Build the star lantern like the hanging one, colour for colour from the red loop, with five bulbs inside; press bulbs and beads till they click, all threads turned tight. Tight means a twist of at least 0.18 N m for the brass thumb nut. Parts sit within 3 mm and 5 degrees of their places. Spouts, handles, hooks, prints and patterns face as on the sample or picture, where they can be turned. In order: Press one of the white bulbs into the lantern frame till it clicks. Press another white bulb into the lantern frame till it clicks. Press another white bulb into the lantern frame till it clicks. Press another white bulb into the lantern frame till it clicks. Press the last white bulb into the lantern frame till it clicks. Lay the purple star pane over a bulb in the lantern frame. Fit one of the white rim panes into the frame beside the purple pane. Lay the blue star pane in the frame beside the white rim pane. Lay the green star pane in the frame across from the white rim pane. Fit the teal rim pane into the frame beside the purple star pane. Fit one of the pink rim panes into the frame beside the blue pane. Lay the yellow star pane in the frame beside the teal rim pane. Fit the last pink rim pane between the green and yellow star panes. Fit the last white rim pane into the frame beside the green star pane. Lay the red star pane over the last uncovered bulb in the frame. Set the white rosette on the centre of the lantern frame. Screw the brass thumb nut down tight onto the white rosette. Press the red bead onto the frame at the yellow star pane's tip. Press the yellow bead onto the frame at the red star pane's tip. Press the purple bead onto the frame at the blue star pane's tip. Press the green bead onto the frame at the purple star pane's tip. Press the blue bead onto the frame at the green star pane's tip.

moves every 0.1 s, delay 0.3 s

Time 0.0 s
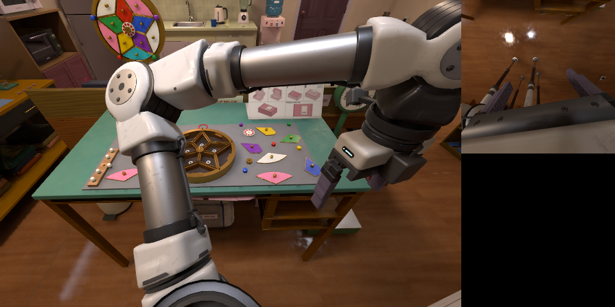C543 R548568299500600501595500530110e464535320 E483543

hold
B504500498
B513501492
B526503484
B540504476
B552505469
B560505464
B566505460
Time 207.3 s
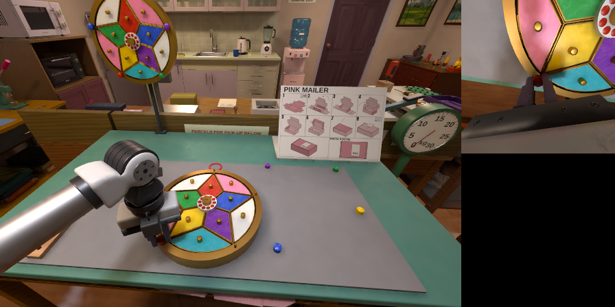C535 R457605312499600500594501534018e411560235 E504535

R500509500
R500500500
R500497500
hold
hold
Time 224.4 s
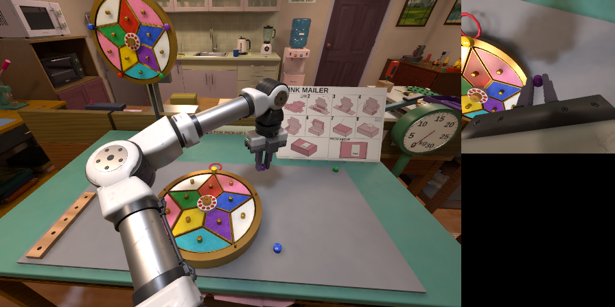C535 R522593363500600501594500534018e447555315 E504535

R498510493
R500508499
hold
R500502500
R500501500
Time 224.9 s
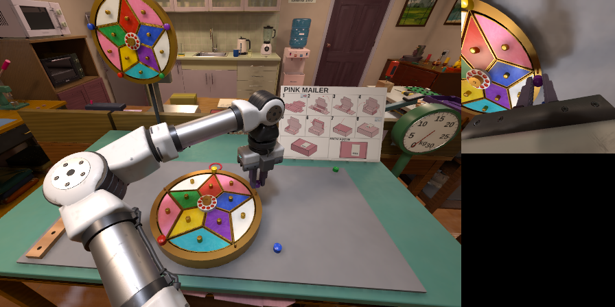C534 R517596350499600501594500534018e438555307 E504535

hold
hold
R500507500
R500513500
R500516500
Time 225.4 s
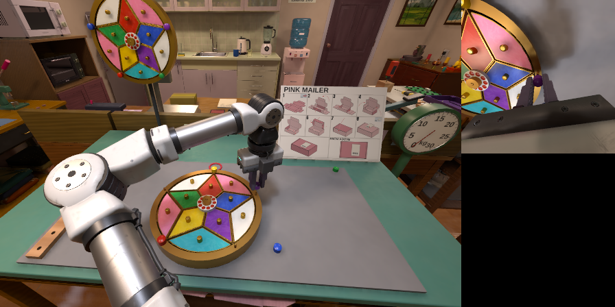C535 R517598350499600500594500535018e438556307 E504535

R500514500
R500513500
R500513500
R500513500
R500512500
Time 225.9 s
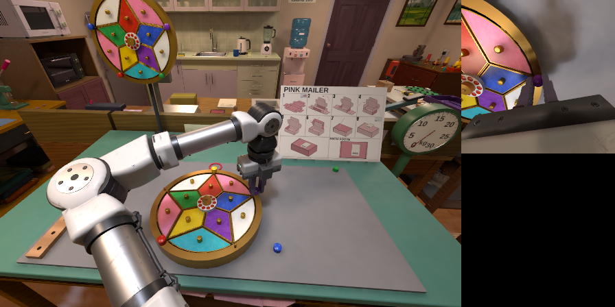C535 R517603350499600500594500534018e437558308 E504535

R500516500
R500517500
R500509500
R500501500
R500499500
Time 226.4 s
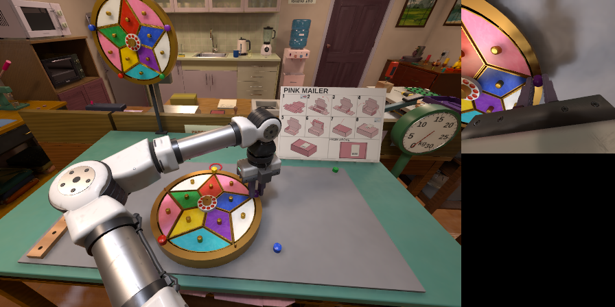C534 R517606351500600501594500535018e437560309 E504535

R500498500
hold
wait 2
R500498500500500501513
hold
hold
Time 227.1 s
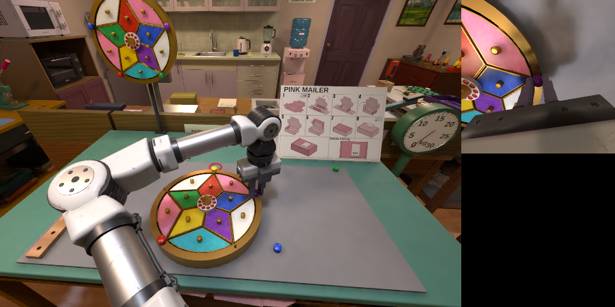C535 R517606350500600501594500534018e437560308 E504535

hold
R500497500
R500490500
R507482503
R518477509
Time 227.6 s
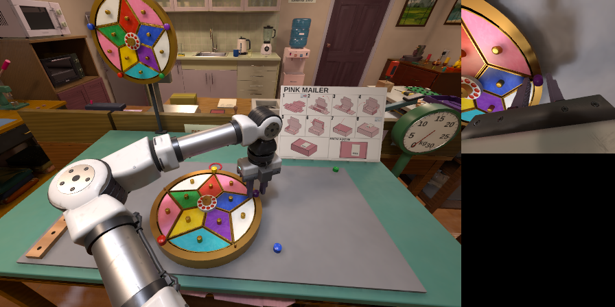C535 R517605350499600501594501534031e437559308 E504535

R532480516
R544489522
R551498525
R553501526
R553501526
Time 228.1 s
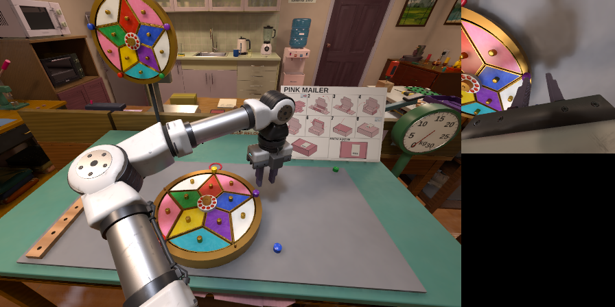C534 R523597353499600501594501534031e444555312 E504535

R553501526
R553501527
R553501527501500499500
R553501527
R553502527
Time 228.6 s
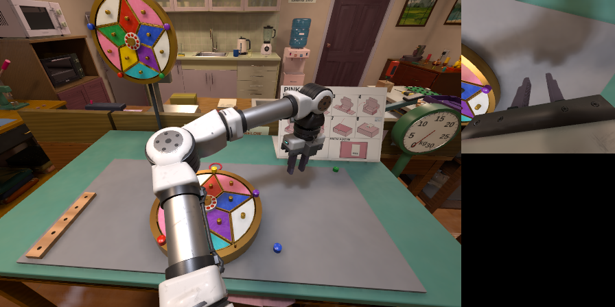C535 R552596367499600500594501535031e470553326 E504535

R553502526
R553503527
R550506526
R546511523
R538516520
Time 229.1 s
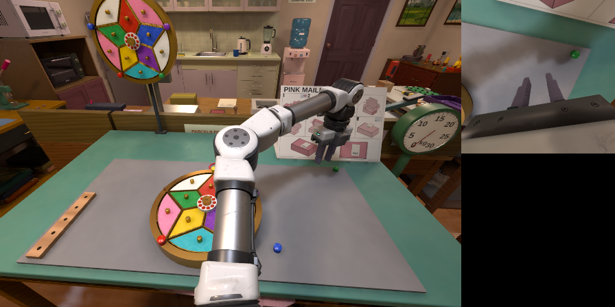C535 R579596380500600500594500535031e500555332 E504535

R528522515
R517527510
R507523506
R502516502
R500507501
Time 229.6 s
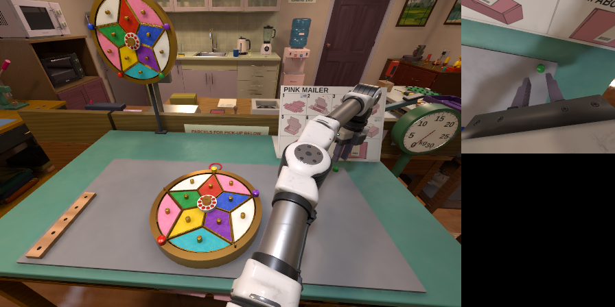C534 R598603390500600500594500535031e535561326 E504535

R500504500
hold
hold
hold
R500507500
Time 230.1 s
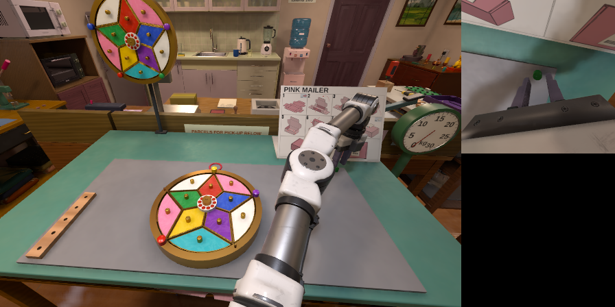C535 R599609391500600501594500535031e537565326 E504535

R500514500
R499516500
R500512499
R500507500
R500504500
hold
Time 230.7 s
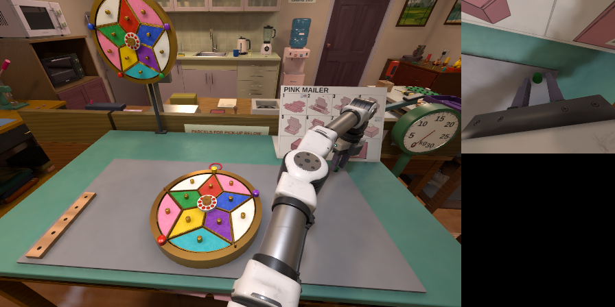C535 R599613390500600501594500535031e535567327 E504535

R500500500500500500469
R500500500
hold
hold
hold
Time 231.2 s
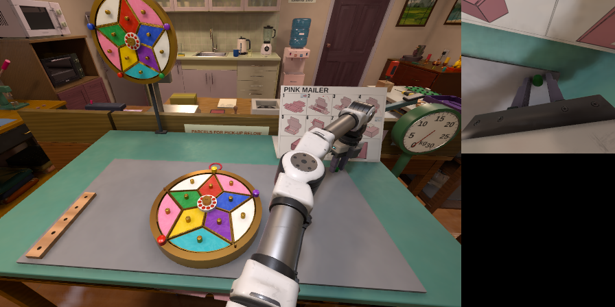C535 R599615391500600501594499535031e534567328 E504535

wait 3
R500493500
R500483499
R496467496
R491457492
R480457485
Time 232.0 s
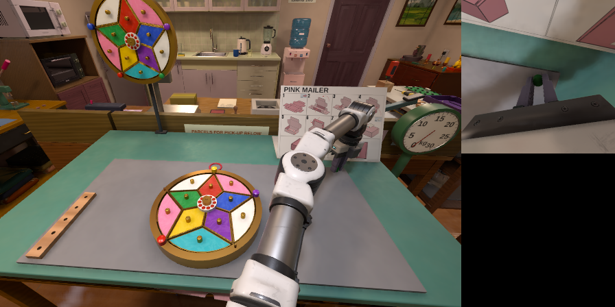C535 R599614391500600501594500535018e534567327 E504535

R471466477
R461478470
R456487464
R453494461
R453498461
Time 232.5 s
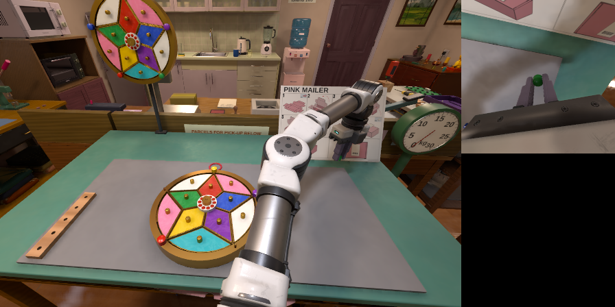C534 R594598386500600502594499535018e522557330 E504535

R453500461
R453500461
R453500461
R453500461
R453500462
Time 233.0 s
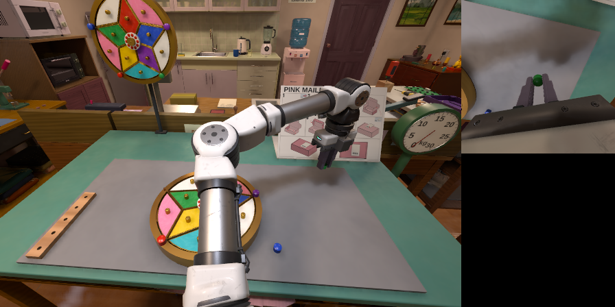C535 R572593368500600502594499534018e487552330 E504535

R454500462
R454500462
R454500461
R453500461
R453500461
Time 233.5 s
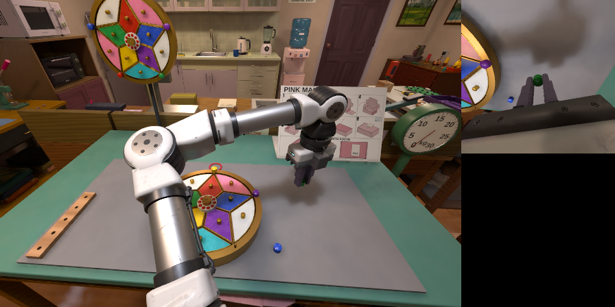C535 R546593347500600502594500534018e460551321 E504535

R453500462
R454500462
R454500462e461504452
R456500464e462497443
R461503468e469499446
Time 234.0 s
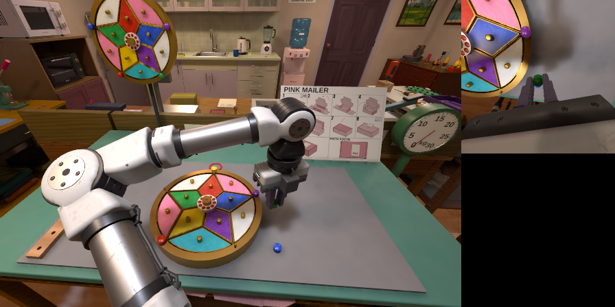C535 R523593328500600502594500534018e437554305 E504535

R469506475e476503454
R481509485e486500468
R492510493e494495481
R499508498e499494492
R500505500
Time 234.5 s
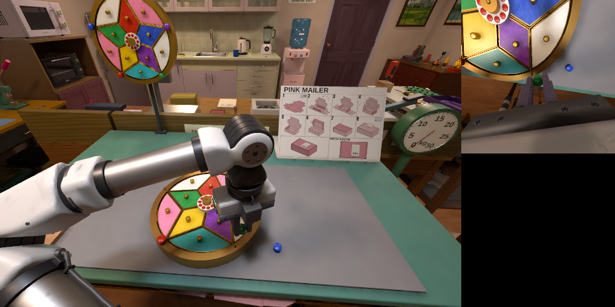C534 R504594312499600501594500534018e419555280 E504535

hold
R500501500
hold
hold
hold
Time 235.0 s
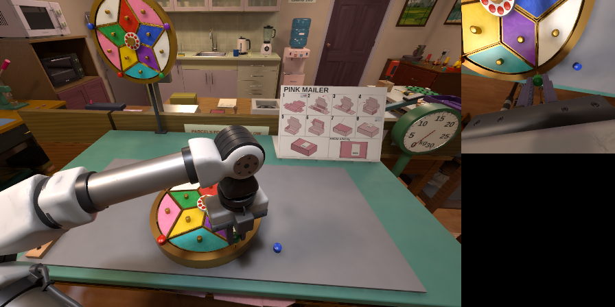C535 R500598310499600501594501534018e418554275 E504535

R500506500
R500513500
R500516500
R500514500
R500513500
R500513500
R500513500
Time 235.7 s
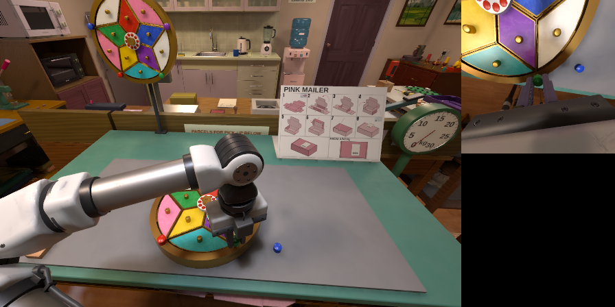C535 R500602310499600500594500534018e417556275 E504535

R500513500
R500517500
R500518500
R500509500
R500500500
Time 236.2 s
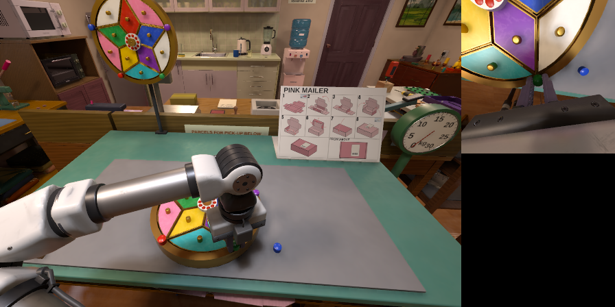C534 R500606310499600501594500535018e417558276 E504535

R500497500
hold
hold
hold
hold
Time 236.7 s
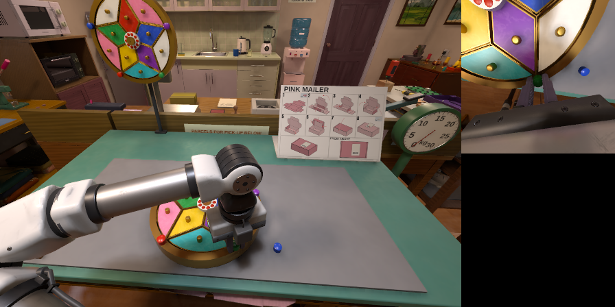C535 R500606309499600501594501534018e417558275 E504535

R500497500500500500513
hold
hold
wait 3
R500497500
R500491500
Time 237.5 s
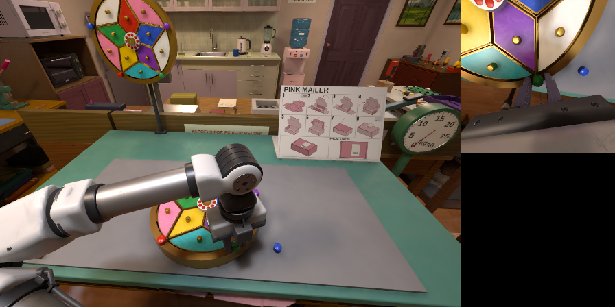C534 R500605310499600501594500534031e417558276 E504535

R506485501
R516480503
R530483505e522474528
R543492506e531471538
R548504507e536486550
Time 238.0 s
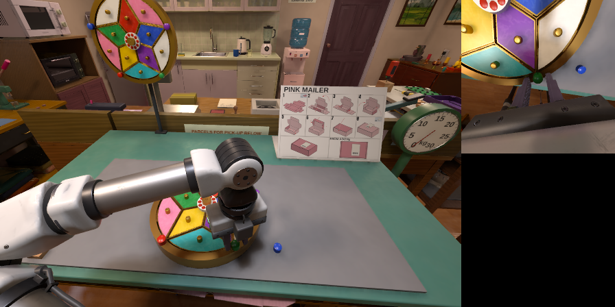C534 R501602310499600501594500534031e418556276 E504535

R547513507e535502553
R537520506e529507542
R523525503
R511523501
R504517500
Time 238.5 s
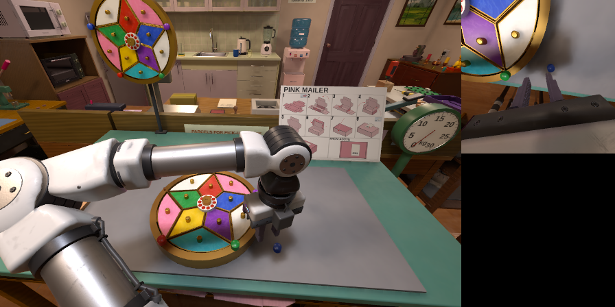C535 R521600313499600501594501534031e432548297 E504535

R501509500
R500504500
R499502500
hold
hold
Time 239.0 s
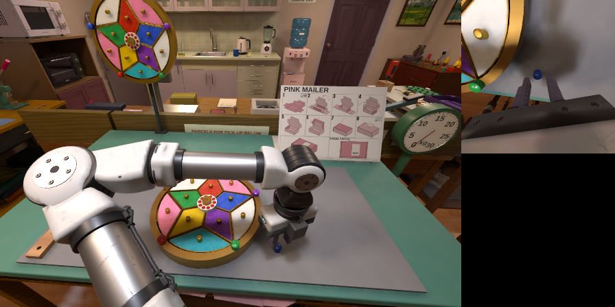C535 R527609314499600501594500534031e437550304 E504535

hold
R500507500
R499514500
R499516500
R499512500
R500507500
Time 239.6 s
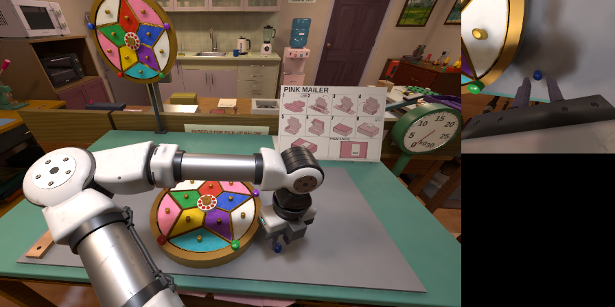C534 R527611314499600501594500534031e437551304 E504535

R500504500
hold
hold
R500500500500500500469
hold
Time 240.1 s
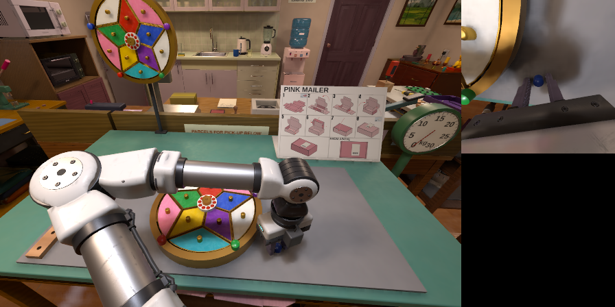C535 R527616314499600501594500534031e437553305 E504535

hold
hold
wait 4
R500492500
R499483500
R496468502500499500500
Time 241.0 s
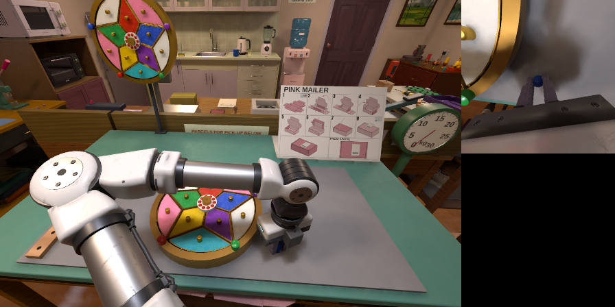C535 R527616314499600501594500534018e437553305 E504535

R490457506
R478455512500498500500
R466461518499497500500
R455474523499496500500
R450486526500497501500
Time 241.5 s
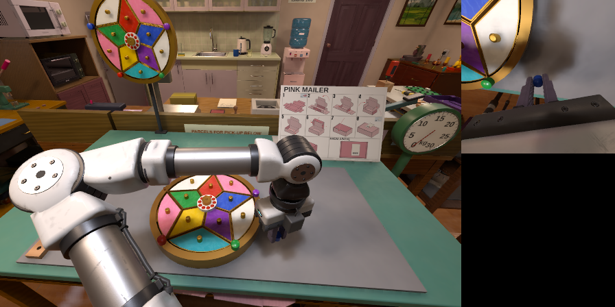C535 R525605315499600501594500535018e435549302 E504535

R447495527500497501500e476514470
R447499527500497501500e480503466
R446501527500496501500e484496465
R446501528501496501500e487500471
R446500528501497500500e489508479
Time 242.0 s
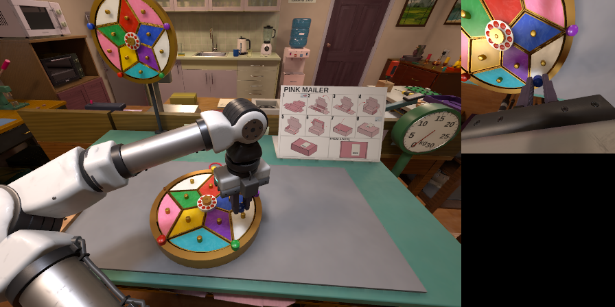C535 R504592326500600500592500540018e424554287 E504535

R447501528500497500500e492501480
R446501527500497501500e496493482
R447500527501497501500e497496487
R448500527501497501500e497502494
R450502526500497500500e498505499
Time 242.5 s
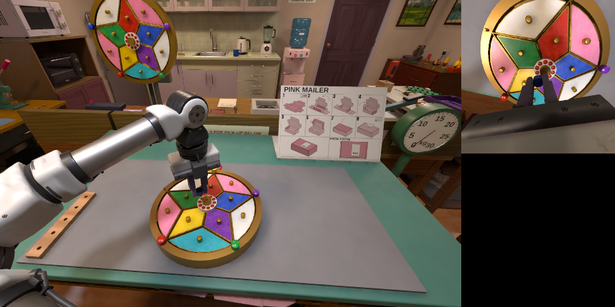C535 R474593341500600500589500546018e417555274 E504535

R457504522500497501500
R467507517
R482509510
R493510505
R499508501
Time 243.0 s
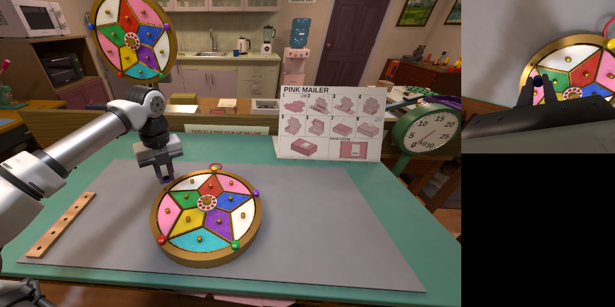C535 R449594353499600500586501550018e416555271 E504535

R500505500
hold
R501501500
hold
hold
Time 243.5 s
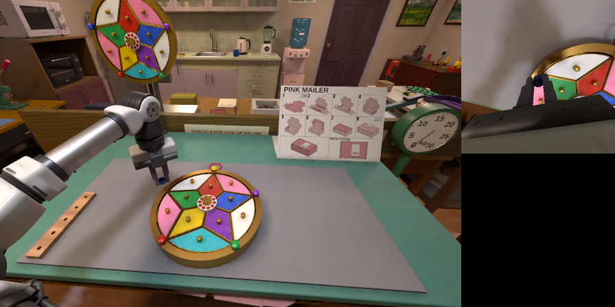C535 R446597355499600500586501550018e416557271 E504535

hold
R500506501
R499513501
R500516500
R500514500
R500513500
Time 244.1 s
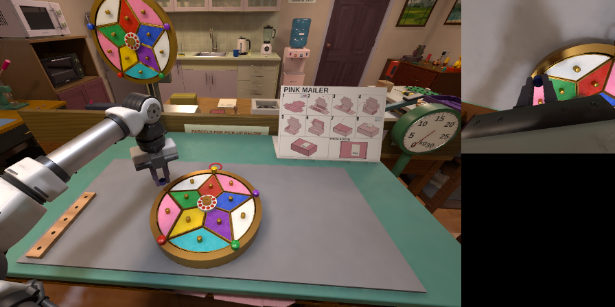C534 R446599355499600500586501550018e415558271 E504535

R500513500
R500513500
R500512500
R500515500
R500517500
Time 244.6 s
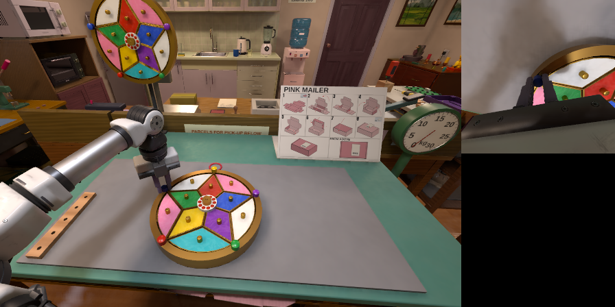C535 R446606355498600500586501550018e414561271 E504535

R500509500
R500500500
R500498500
hold
hold
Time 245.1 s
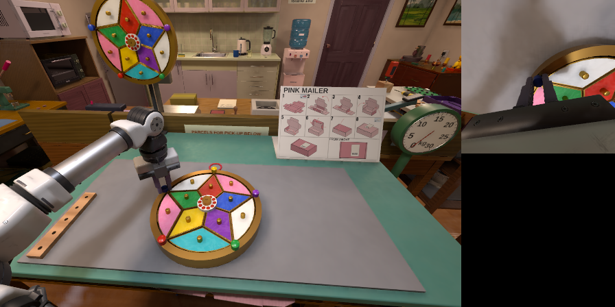C534 R446606355498600501586501550018e414562271 E504535

hold
hold
R500498500500500499513
hold
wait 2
R501497500
